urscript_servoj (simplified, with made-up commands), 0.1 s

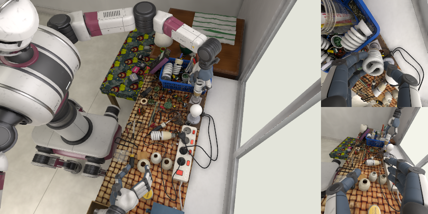R joints 58 75 123 107 -33 -50 -12, 524 -218 212, 15 93 -34, 96 -5 27, 66, tips 0 -42 145, 23 41 147, 0 41 147, -23 41 147. L joints 104 29 88 59 91 88 -13, 718 248 168, 0 0 -100, 73 -68 0, 43, tips 0 29 145, 23 -25 146, 0 -32 147, -23 -23 145. Torso joints 138. Camera 653 -330 947, -12 47 -88, 98 20 -2
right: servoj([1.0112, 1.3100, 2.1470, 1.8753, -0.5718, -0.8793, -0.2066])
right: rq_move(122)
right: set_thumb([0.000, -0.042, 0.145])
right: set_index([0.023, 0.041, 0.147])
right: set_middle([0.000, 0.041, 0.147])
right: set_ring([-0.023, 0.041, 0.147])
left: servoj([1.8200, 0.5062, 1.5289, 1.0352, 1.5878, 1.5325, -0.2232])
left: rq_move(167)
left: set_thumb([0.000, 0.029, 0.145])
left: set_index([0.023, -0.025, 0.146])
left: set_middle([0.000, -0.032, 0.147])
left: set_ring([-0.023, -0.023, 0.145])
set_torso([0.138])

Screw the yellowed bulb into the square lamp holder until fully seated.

right: servoj([1.0107, 1.3103, 2.1470, 1.8751, -0.5712, -0.8794, -0.2075])
right: rq_move(121)
right: set_thumb([0.000, -0.043, 0.145])
right: set_ring([-0.023, 0.040, 0.147])
left: servoj([1.8140, 0.5058, 1.5268, 1.0349, 1.5855, 1.5252, -0.2229])
left: rq_move(197)
left: set_thumb([0.000, 0.019, 0.142])
left: set_index([0.023, -0.022, 0.145])
left: set_middle([0.000, -0.022, 0.145])
